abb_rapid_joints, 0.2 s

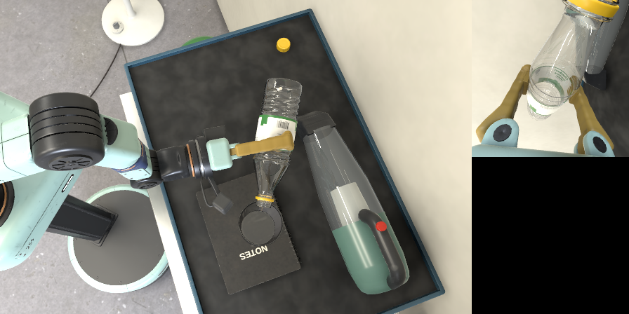R joints -39 64 113 0 -83 106, 430 297 1132, 78 62 -7, -22 17 -96, 59. Torso joints 919. Camera 449 81 1750, -11 25 -96, 90 43 1
MoveAbsJ [-38.7,63.9,112.7,0.0,-82.5,105.8], vmax, fine, tool0;
g_MoveTo 58.8;
Set_torso [918.7];

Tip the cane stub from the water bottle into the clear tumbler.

MoveAbsJ [-37.6,64.1,112.5,0.3,-84.1,114.9], vmax, fine, tool0;
g_MoveTo 49.0;
